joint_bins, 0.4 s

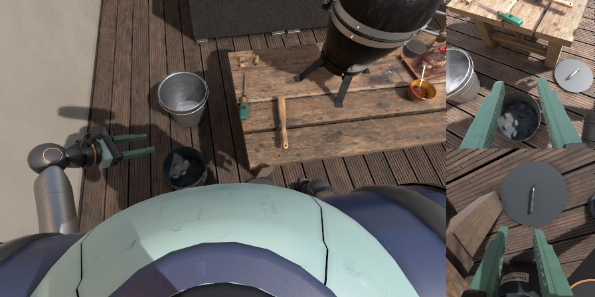R joints -17 27 -25 68 27 -33 -49, 205 -301 362, 16 8 -98, -88 47 -11, 31. L joints -14 11 13 114 57 -83 113, 361 185 668, 35 -65 -68, -88 -48 0, 40. Torso joints 240. Camera 95 -8 1234, 36 -5 -93, -14 -99 0

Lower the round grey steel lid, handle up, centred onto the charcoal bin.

128 127 127 126 125 132 127 98 128 128 128 128 128 128 128 127 128
